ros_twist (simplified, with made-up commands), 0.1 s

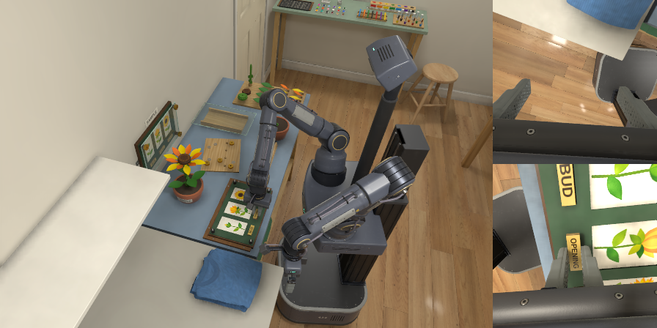R 384 56 42, 0 0 -100, 96 -27 0, 15. L 282 442 253, 0 0 -100, 0 -100 0, 110. Base. Camera 418 1011 1335, 1 -69 -72, -100 -4 2

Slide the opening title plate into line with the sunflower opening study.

right_twist: {linear: {x: -0.006, y: -0.006, z: -0.001}, angular: {x: 0.00, y: 0.00, z: 0.00}}
right_gripper: {position: 0.010}
left_twist: {linear: {x: 0.000, y: 0.000, z: 0.000}, angular: {x: 0.00, y: 0.00, z: 0.00}}
left_gripper: {position: 0.110}
cmd_vel: {linear: {x: 0.000, y: 0.000}, angular: {z: 0.00}}
